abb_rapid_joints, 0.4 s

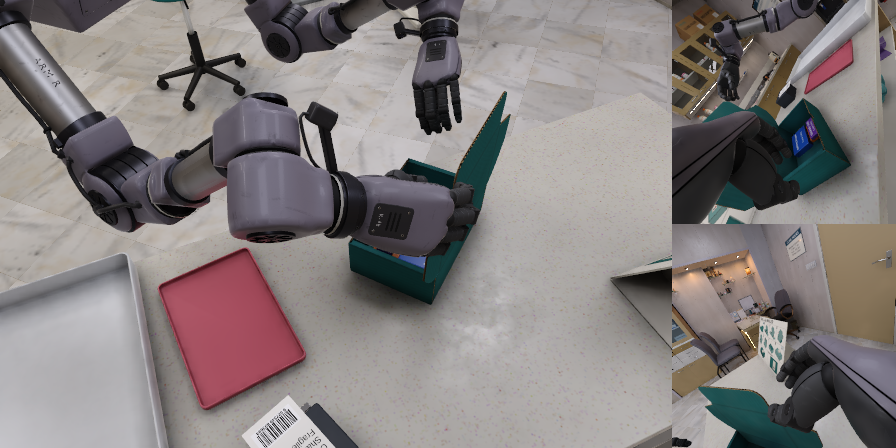R joints 39 11 91 52 -79 34, 668 -173 1059, 3 83 -55, 100 -3 0, 30, tips 15 24 125, 22 69 125, 5 69 125, -13 69 122, -33 70 109. L joints 25 2 100 50 -95 -72, 568 136 904, 32 -19 -93, -8 97 -23, 31, tips 15 -24 124, 22 -70 126, 5 -69 126, -13 -70 122, -33 -70 110. Torso joints 430. Base. Camera 775 -590 1487, -34 56 -75, 89 45 -6
T_ROB_R: MoveAbsJ [39.1,11.0,91.3,52.0,-79.0,34.4], vmax, fine, tool0;
T_ROB_R: g_MoveTo 30.2;
T_ROB_R: Set_thumb [15.2,24.1,124.7];
T_ROB_R: Set_index [22.5,69.4,125.5];
T_ROB_R: Set_middle [5.0,69.1,125.2];
T_ROB_R: Set_ring [-12.8,69.5,121.8];
T_ROB_R: Set_little [-33.0,70.5,109.3];
T_ROB_L: MoveAbsJ [25.0,2.1,99.5,49.9,-95.1,-71.6], vmax, fine, tool0;
T_ROB_L: g_MoveTo 30.7;
T_ROB_L: Set_thumb [14.6,-23.8,124.3];
T_ROB_L: Set_index [22.5,-69.5,125.6];
T_ROB_L: Set_middle [5.0,-69.4,125.5];
T_ROB_L: Set_ring [-12.8,-69.9,121.8];
T_ROB_L: Set_little [-32.9,-70.3,109.7];
Set_torso [429.9];
Set_base [0.0,0.0,0.0];

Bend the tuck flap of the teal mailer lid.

T_ROB_R: MoveAbsJ [38.1,2.4,89.5,43.7,-77.1,32.3], vmax, fine, tool0;
T_ROB_R: g_MoveTo 29.9;
T_ROB_R: Set_thumb [15.3,24.1,124.8];
T_ROB_R: Set_index [22.4,69.7,125.7];
T_ROB_R: Set_middle [5.0,68.7,124.7];
T_ROB_R: Set_ring [-13.1,70.0,121.9];
T_ROB_R: Set_little [-32.9,70.5,109.4];
T_ROB_L: MoveAbsJ [25.0,2.1,99.5,49.9,-95.0,-71.6], vmax, fine, tool0;
T_ROB_L: g_MoveTo 30.9;
T_ROB_L: Set_thumb [14.6,-23.5,124.4];
T_ROB_L: Set_index [22.8,-69.4,125.7];
T_ROB_L: Set_middle [5.0,-69.4,125.6];
T_ROB_L: Set_ring [-13.3,-70.0,121.8];
T_ROB_L: Set_little [-32.5,-70.6,109.7];
